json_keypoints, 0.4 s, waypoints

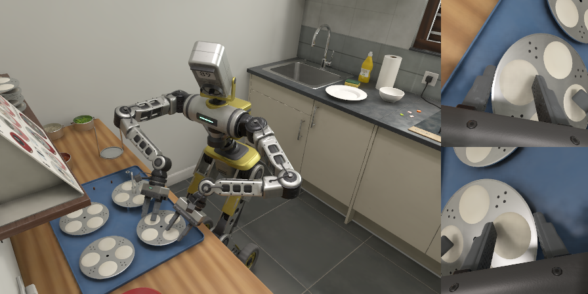R 516 52 42, 61 23 -75, 0 -96 -29, 48. L 515 190 44, 62 -22 -75, 3 -95 30, 48. Base. Camera 1098 818 931, -68 -51 -52, -61 79 3
{"right": {"points": [442.7, 24.5, 132.4, 516.4, 84.8, 51.8, 516.3, 19.5, 31.8]}, "left": {"points": [440.8, 215.9, 134.8, 516.2, 157.4, 54.5, 514.3, 222.0, 34.3]}, "base": [0.0, 0.0, 0.000]}

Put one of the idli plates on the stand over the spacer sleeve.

{"right": {"points": [446.6, 11.9, 213.6, 515.0, 78.4, 133.5, 520.4, 15.3, 113.3]}, "left": {"points": [429.7, 194.1, 213.7, 509.1, 140.3, 134.4, 503.4, 202.6, 113.8]}}
